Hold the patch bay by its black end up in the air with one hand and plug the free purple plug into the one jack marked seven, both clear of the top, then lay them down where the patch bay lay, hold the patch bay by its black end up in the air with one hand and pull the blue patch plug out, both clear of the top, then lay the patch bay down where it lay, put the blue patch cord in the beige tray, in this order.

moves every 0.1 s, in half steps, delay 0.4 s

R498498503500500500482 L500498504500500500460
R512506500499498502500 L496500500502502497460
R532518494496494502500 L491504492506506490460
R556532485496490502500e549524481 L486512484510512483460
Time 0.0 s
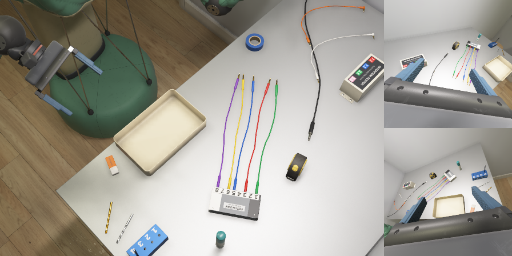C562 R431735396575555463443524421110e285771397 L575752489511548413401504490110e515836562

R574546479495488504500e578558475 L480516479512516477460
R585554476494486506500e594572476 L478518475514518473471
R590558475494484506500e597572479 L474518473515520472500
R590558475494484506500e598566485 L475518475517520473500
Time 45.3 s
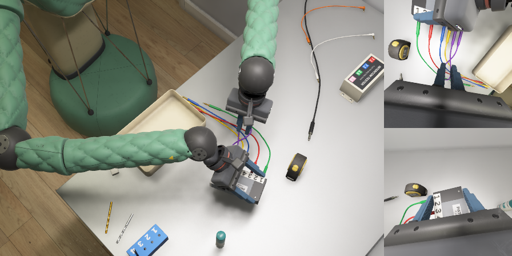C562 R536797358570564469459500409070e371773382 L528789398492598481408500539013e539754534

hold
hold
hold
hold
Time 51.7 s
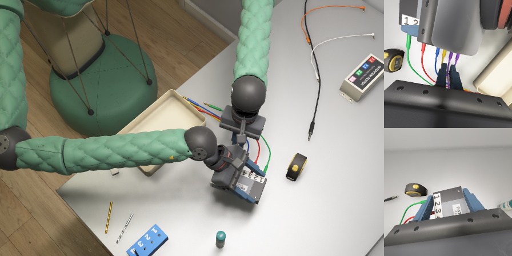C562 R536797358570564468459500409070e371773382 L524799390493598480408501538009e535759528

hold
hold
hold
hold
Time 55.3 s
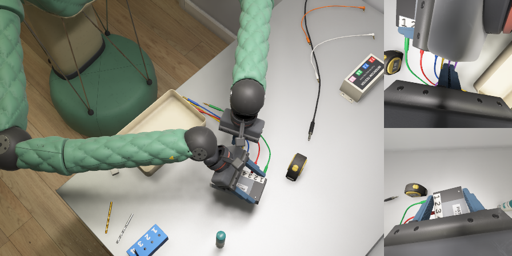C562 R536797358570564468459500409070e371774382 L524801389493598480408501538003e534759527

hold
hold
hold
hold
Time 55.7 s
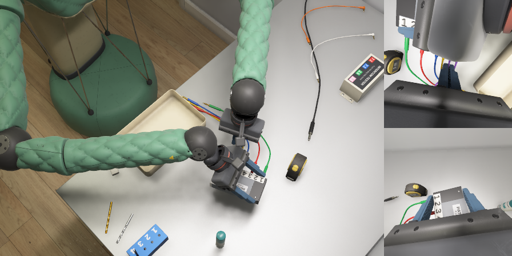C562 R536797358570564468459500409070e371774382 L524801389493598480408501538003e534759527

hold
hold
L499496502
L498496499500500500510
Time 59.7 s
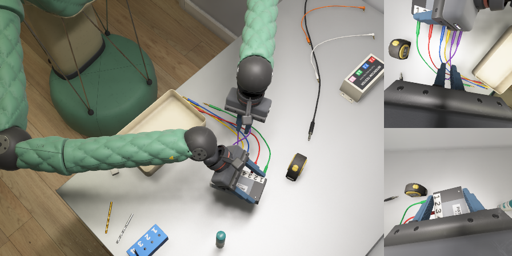C562 R536797358570564469459500409070e371774382 L527789399493598481408501538013e540755535

R496542484500478500500 L509492485491496527500
R496542488500484500500 L508492484491494527500
R498540496 L508490484491494527500
R497534501500496500500 L509492485490494529500
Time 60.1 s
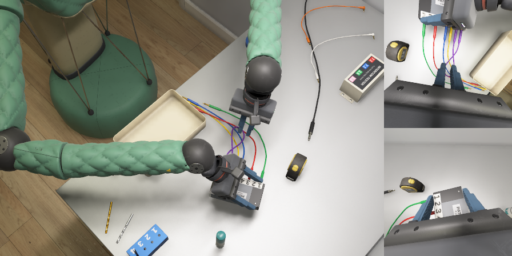C562 R536804356573564478471500404070e370775382 L529789396483596476407492536013e540757535

R498526503 L509492485490496529500
R498518503500500500522 L509490485491496527500
R500508504 L508490484491494527500
R498498503e517500503 L509492485491494527500
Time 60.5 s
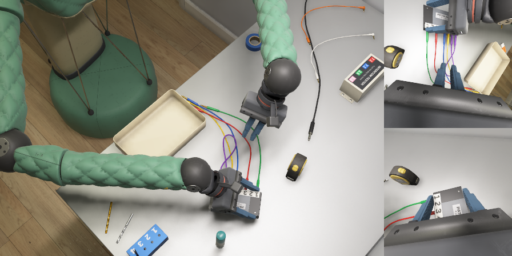C562 R536813353575564485480500402070e369778383 L531788392465589470409476533013e538763534

R495484504 L512490484491494527500
R491472504 L509490485491494527500
R490472505 L509490485489494526500
R491474504 L511490486490494524500
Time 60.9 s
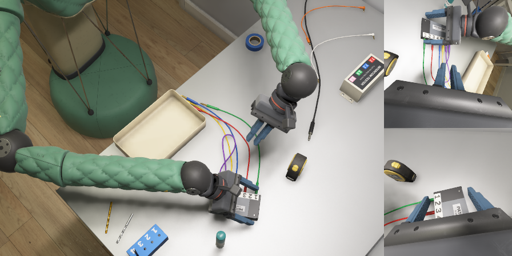C562 R535817353576564486481501402092e368780383 L533786388450578462414460532013e536768532

R495482504 L509490489492496521500
L504492493495498516500
L503494499
hold
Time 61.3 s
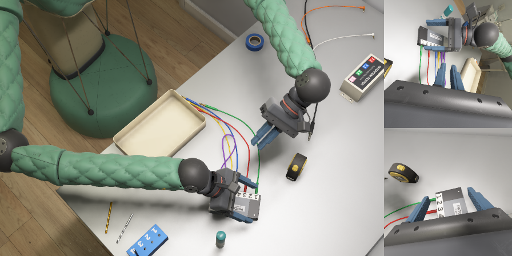C562 R534813353575564485481500402092e367777383 L535785384438564455422446532013e533773529

hold
hold
hold
hold
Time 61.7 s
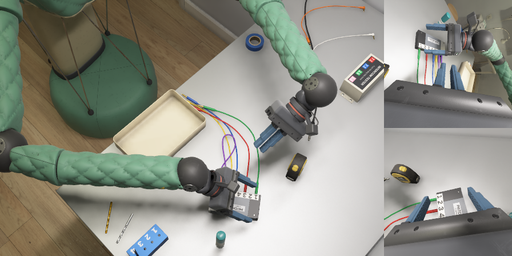C562 R534812353575564485481501402092e366777382 L537785383433557453427440532013e530775527

hold
hold
hold
hold
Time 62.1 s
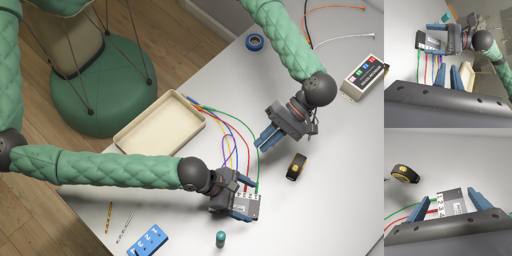C562 R533812353575564485481501402092e366777382 L537785383433557453427440532013e530775527

hold
hold
hold
hold
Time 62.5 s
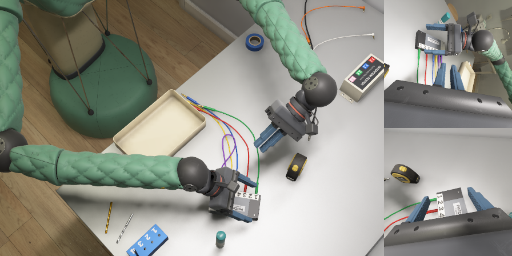C562 R533812353575564485481501402092e366777382 L537785383433557453427440532013e530775527

hold
hold
hold
hold
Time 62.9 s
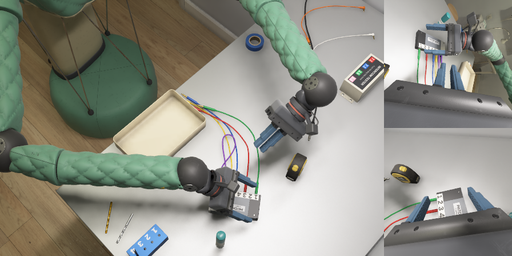C562 R533812353575564485481501402092e366777382 L537785383433557453427440532013e530775527

hold
hold
hold
hold
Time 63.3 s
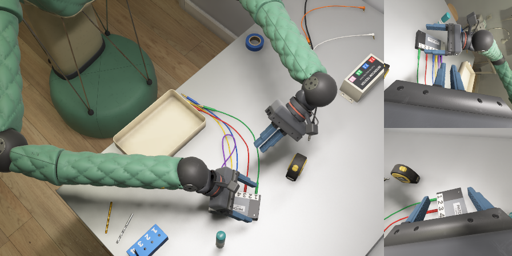C562 R533812353575564485481501402092e366777382 L537785383433557453427440532013e530775527

hold
hold
hold
hold
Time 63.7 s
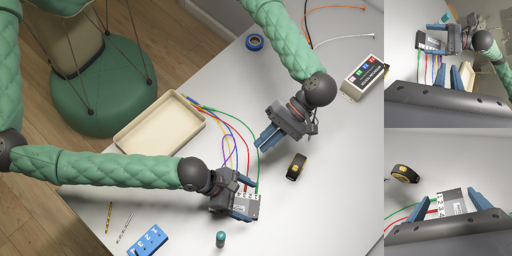C562 R533812353575564485481501402092e366777382 L537785383433557453427440532013e530775527

hold
hold
hold
hold
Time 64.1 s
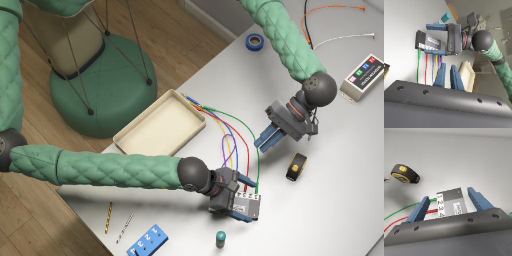C562 R533812353575564485481501402092e366777382 L537785383433557453427440532013e530775527

hold
hold
hold
hold
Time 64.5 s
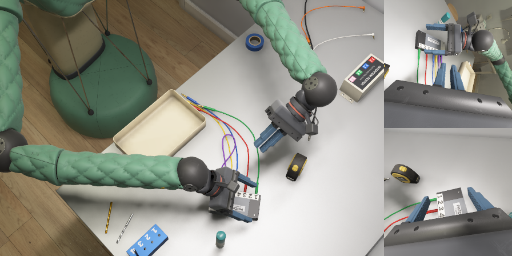C562 R533812353575564485481501402092e366777382 L537785383433557453427440532013e530775527

hold
hold
hold
hold
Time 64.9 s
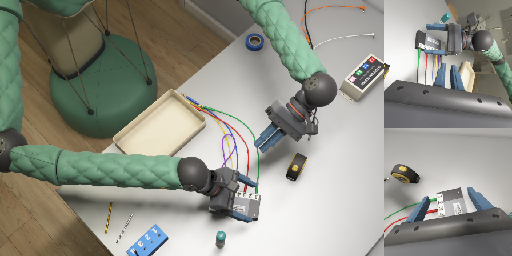C562 R533812353575564485481501402092e366777382 L537785383433557453427440532013e530775527

hold
hold
hold
hold
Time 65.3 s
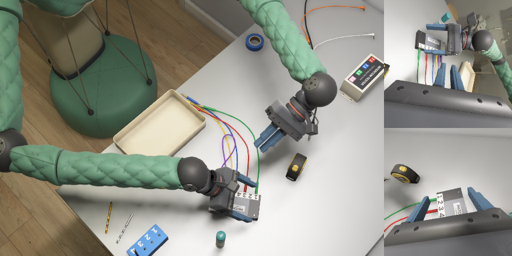C562 R533812353575564485481501402092e366777382 L537785383433557453427440532013e530775527

hold
hold
hold
hold
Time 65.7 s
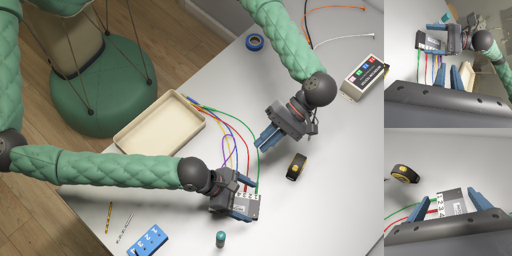C562 R533812353575564485481501402092e366777382 L537785383433557453427440532013e530775527

hold
hold
hold
hold
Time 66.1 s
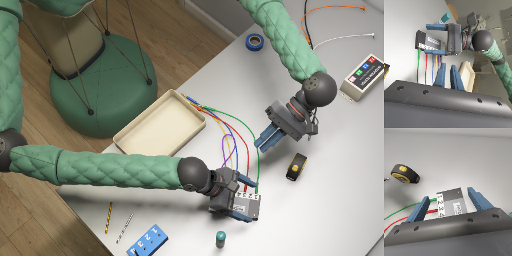C562 R533812353575564485481501402092e366777382 L537785383433557453427440532013e530775527

hold
hold
R501498503
R506508501497500501500
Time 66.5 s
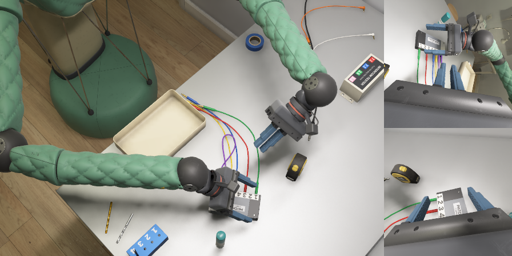C562 R533812353575564485481501402092e366777382 L537785383433557453427440532013e530775527

R510518499497498501500e530502504
R509522501e528498503
R503516499e521502504
R498512503
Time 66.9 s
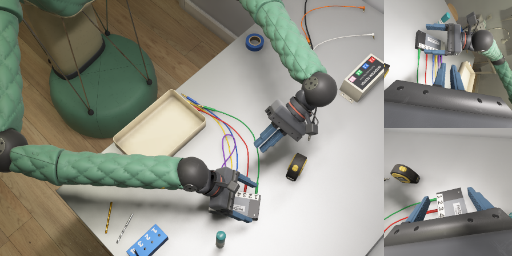C562 R534812353575564485481500402092e366777382 L537785383433557453427440532013e530775527

R498502503 L498496503
hold
R500496504500500500460
R501496503500500500460
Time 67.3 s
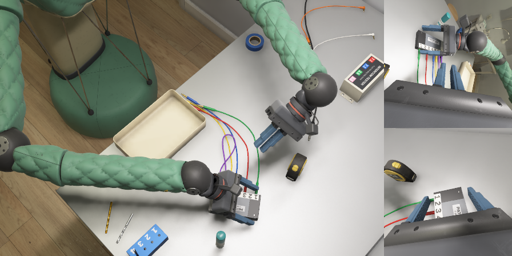C562 R535817353575564485482499402092e368776382 L537785383433557453427440532013e530775527

R501496503500500500460
hold
hold
R498496503499500502460
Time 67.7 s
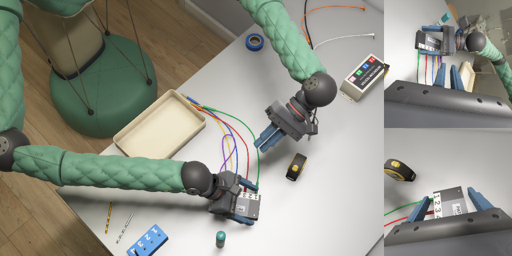C562 R535817353575564486482500402092e368776382 L537785383433557453427440532013e530775527

R498496503499500502490
R498496503500500500490
R498496503500500500490
hold
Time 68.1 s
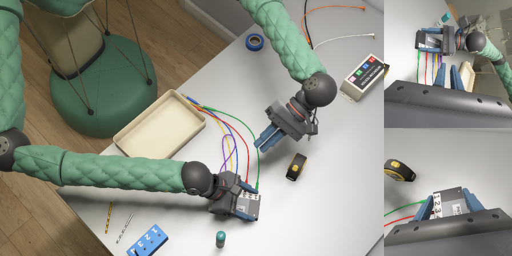C562 R535817353575564486482500402070e368776382 L537785383433557453427440532013e530775527

hold
hold
hold
hold
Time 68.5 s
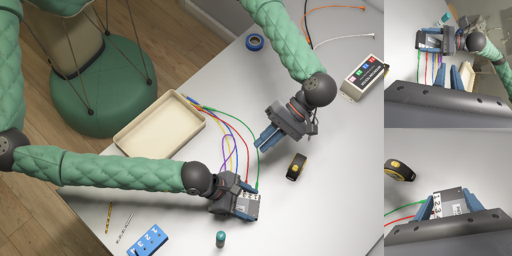C562 R535817353575564485481500402070e368776382 L536785382433557453427440532013e530775527

hold
hold
hold
R501478503
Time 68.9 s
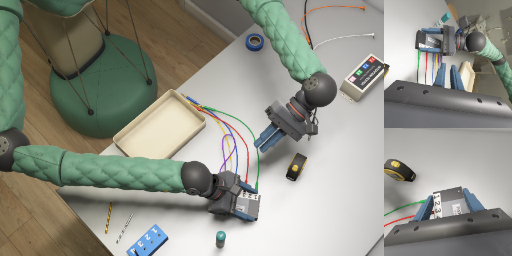C562 R535817353575564486481500402070e368776382 L536785383433557453427440532013e530775527

R500460504
R500448507500502500500
R499446509500506500500
R500446512500512500500
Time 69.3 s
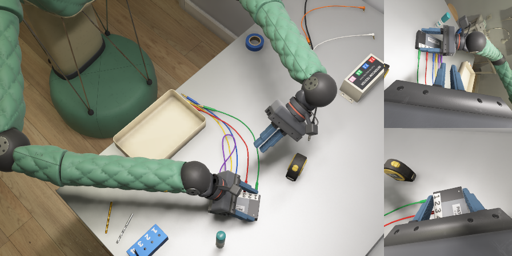C562 R535817353575564486481500402070e368776382 L536785383433557453427440532013e530775527

R501446517499518502500 L498498503
R503452523499522502500 L496506500
R503456525500522500500 L492518498
R501466522502520501500 L489524495
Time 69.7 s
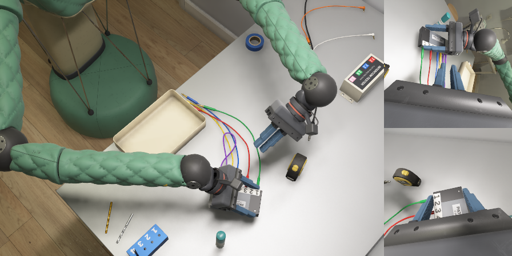C562 R535808353575564483479499402070e368773382 L536785383433557453427440532013e531775527

R500474516502516501500 L489526495
R500484512 L489522495e480500476
R500492507 L492520498e481498477
L496508500e481496477
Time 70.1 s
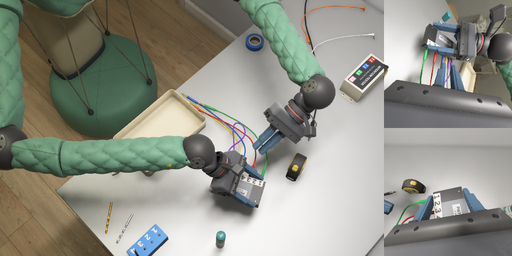C562 R536799357572564472464499407070e369770381 L536787382433557453427440532013e530776526

Le481494477
hold
hold
hold
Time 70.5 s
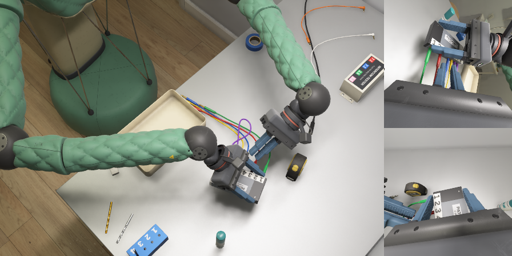C562 R536797359570564469459500409070e371770381 L534793380433557453427440532013e529778526

hold
hold
hold
hold
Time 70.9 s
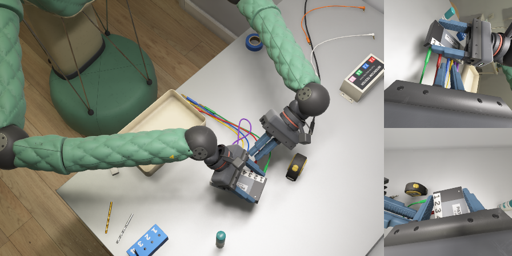C562 R536797359570564469460500409070e371770381 L534793380433557453427440532013e529778526

hold
hold
hold
hold
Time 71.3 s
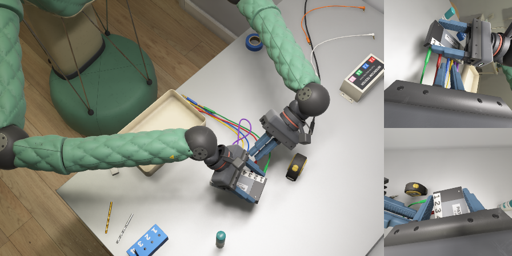C562 R536797359570564469460500409070e371770381 L534793380433557453427440532013e529778526

L489506498499498502500
L478514494
L475518494
L480512497499500502500
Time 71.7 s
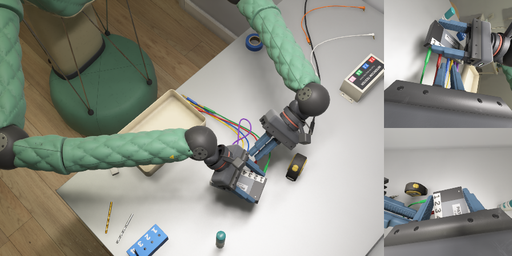C562 R536797359570564469460500409070e371770381 L534793380433557453427440532013e529778526

L486512501
L487510502
hold
L497498505
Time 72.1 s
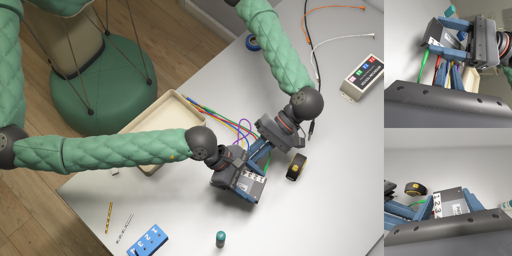C562 R536797359570564469460500409070e371770381 L530796379433556452427440532013e527781525

L500496504500500500487
hold
hold
hold
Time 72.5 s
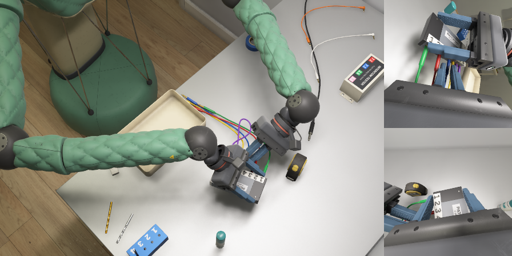C562 R536797359570564469460500409070e371770381 L528798378432555452427439532013e527783525

hold
hold
hold
hold
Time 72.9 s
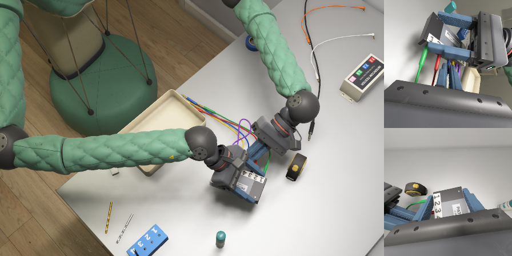C562 R536797359570564469460500409070e371770381 L528798378432556452428439532007e527783525

hold
L501496510
L503496514
L507496519
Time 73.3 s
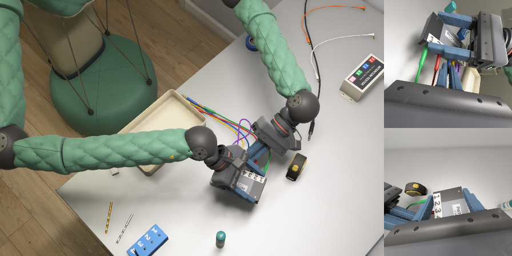C562 R536797359570564469460500409070e371770381 L528798378432556452428439532007e527783525

L508496521
L509496524
L509496527
L510496530
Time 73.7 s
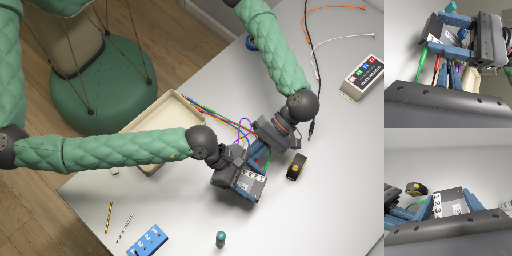C562 R536797360570564469459500409070e371770381 L528798379432555452427439532007e527784527

L510494530500500500500
L510486530
L510474530e509490508
L511466528
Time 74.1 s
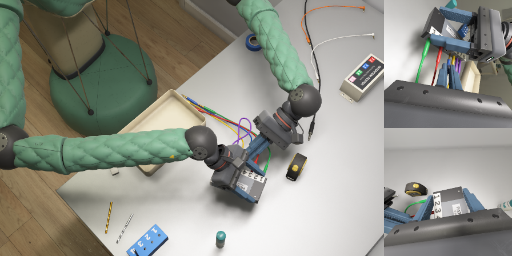C562 R536797359570564469460500409070e371770381 L531798384432556452427439532007e530786531

L507464523
L504478516
hold
hold
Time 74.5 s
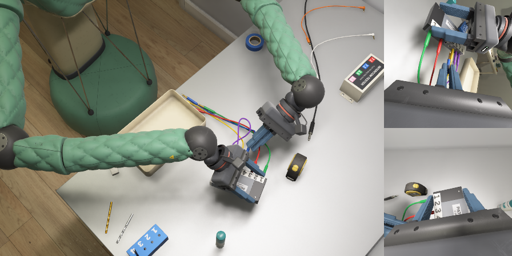C562 R536797359570564469460500409070e371770381 L532796389432556452427439532007e533786535

hold
hold
hold
hold
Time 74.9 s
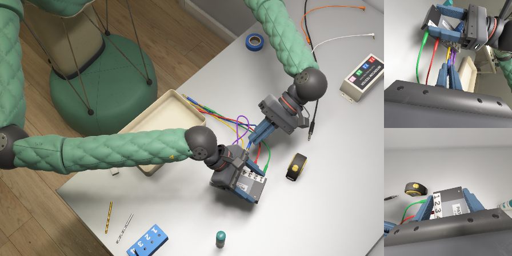C562 R536797359570564469460500409070e371770381 L533792391432556452427439532007e535785538

hold
hold
hold
hold
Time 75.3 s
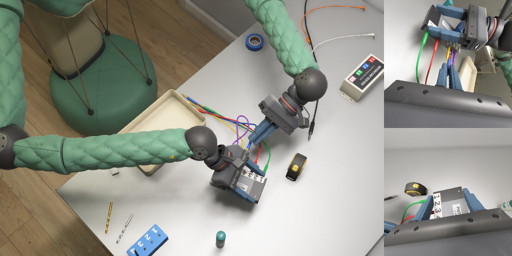C562 R536797359570564469460500409070e371770381 L533792391432556452427439532007e535785538

hold
hold
hold
hold
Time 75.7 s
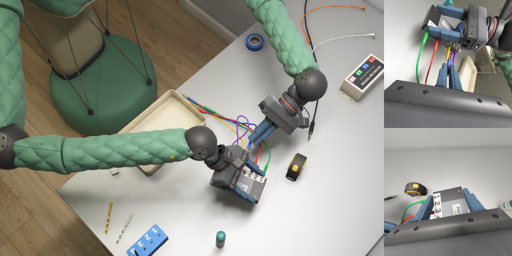C562 R536797359570564469460500409070e371770381 L533792391432556452427439532007e535785538

hold
hold
hold
hold
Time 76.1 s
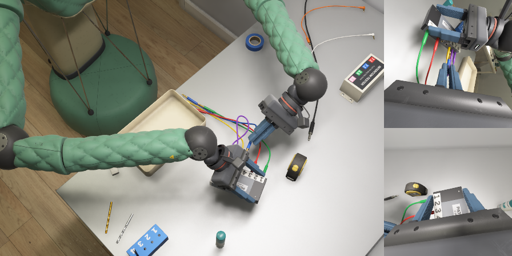C562 R536797359570564469460500409070e371770381 L533792391432556452427439532007e535785538

hold
hold
hold
R500510493500494500500 L497476512498502492500
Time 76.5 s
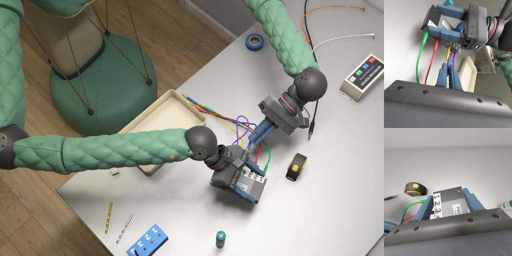C562 R536797359570564469460500409070e371770381 L533792391432556452427439532007e535785538

R499528483500486500500 L496454521495504485500
R498542476500480500500 L497436528494504480500
R497546475500480500500 L497430531493506477500
R498544480500484500500e513514506 L495428532493506477500
